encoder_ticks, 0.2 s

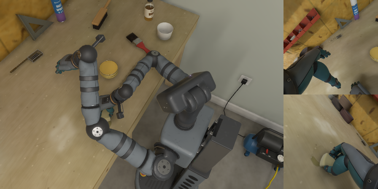R joints 86 23 -79 116 58 -83 64, 413 41 22, 0 1 -100, 88 47 1, 29, tips 17 21 125, 22 65 126, 4 66 126, -13 61 122, -28 61 109. L joints 115 7 -59 57 63 -106 42, 528 34 277, 0 0 -100, -100 0 0, 96, tips 15 12 123, 21 -106 124, 4 -106 125, -13 -107 122, -28 -104 102. Torso joints 615. Camera 36 434 1101, 22 -46 -86, -88 -48 4
3032,2313,1152,3372,2705,1101,2774,29,17,21,125,22,65,126,4,66,126,-13,61,122,-28,61,109,3353,2130,1374,2693,2762,838,2528,96,15,12,123,21,-106,124,4,-106,125,-13,-107,122,-28,-104,102,615

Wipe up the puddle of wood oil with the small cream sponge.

3031,2285,1147,3384,2697,1078,2807,14,15,28,124,21,63,126,4,65,125,-12,59,121,-27,60,109,3353,2130,1374,2693,2762,838,2528,96,15,12,123,21,-106,124,4,-106,125,-13,-107,122,-28,-104,102,615
